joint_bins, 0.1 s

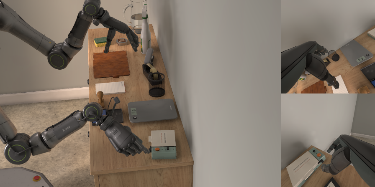R joints 20 17 98 -13 -73 92, 750 -402 65, 63 21 -74, 31 -95 0, 32, tips 17 21 148, 18 90 149, 7 52 88, -12 48 79, -25 46 71. L joints 52 -8 102 -12 -115 11, 705 70 271, 0 0 -100, -100 0 0, 114, tips 18 13 147, 25 -124 148, 5 -124 149, -15 -125 145, -33 -123 122. Torso joints 751. Camera 642 -1888 1244, 6 85 -53, 99 -10 -4

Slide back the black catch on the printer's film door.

130 127 121 127 133 129 72 128 128 128 128 128 128 128 128 128 128 128 128 128 128 128 128 128 128 128 128 128 255 128 128 128 128 128 128 128 128 128 128 128 128 128 128 128 128
